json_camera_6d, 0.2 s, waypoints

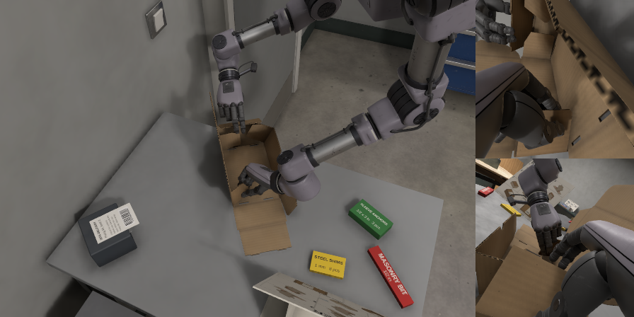R 7 -104 1262, 14 89 44, -1 44 -90, 72, tips 15 -5 124, 24 84 126, 5 81 125, -11 40 63, -27 38 57. L 20 95 1183, -61 59 53, 33 80 -51, 0, tips 12 -39 124, 21 -53 126, 5 -49 124, -12 -43 56, -28 -41 51. Base. Camera 1012, -5 -62 -78
{"right": {"position": [0.007, -0.104, 1.262], "rotation": [0.990, -0.124, -0.071, -0.009, 0.441, -0.897], "gripper": 0.072, "thumb": [0.015, -0.005, 0.124], "index": [0.024, 0.084, 0.126], "middle": [0.005, 0.081, 0.125], "ring": [-0.011, 0.040, 0.063], "little": [-0.027, 0.038, 0.057]}, "left": {"position": [0.020, 0.095, 1.183], "rotation": [0.723, 0.135, 0.678, 0.328, 0.797, -0.508], "gripper": 0.000, "thumb": [0.012, -0.039, 0.124], "index": [0.021, -0.053, 0.126], "middle": [0.005, -0.049, 0.124], "ring": [-0.012, -0.043, 0.056], "little": [-0.028, -0.041, 0.051]}, "base": [0.000, 0.000, 0.000]}

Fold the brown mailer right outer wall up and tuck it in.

{"right": {"position": [0.012, -0.110, 1.254], "rotation": [0.995, -0.049, -0.092, -0.069, 0.349, -0.935], "gripper": 0.052, "thumb": [0.015, 0.016, 0.124], "index": [0.024, 0.084, 0.126], "middle": [0.005, 0.080, 0.125], "ring": [-0.011, 0.040, 0.063], "little": [-0.027, 0.038, 0.057]}, "left": {"position": [0.024, 0.098, 1.191], "rotation": [0.731, 0.131, 0.670, 0.317, 0.804, -0.503], "gripper": 0.000, "thumb": [0.021, -0.076, 0.104], "index": [0.019, -0.033, 0.116], "middle": [0.005, -0.033, 0.113], "ring": [-0.012, -0.043, 0.056], "little": [-0.028, -0.041, 0.050]}, "base": [0.000, 0.000, 0.000]}
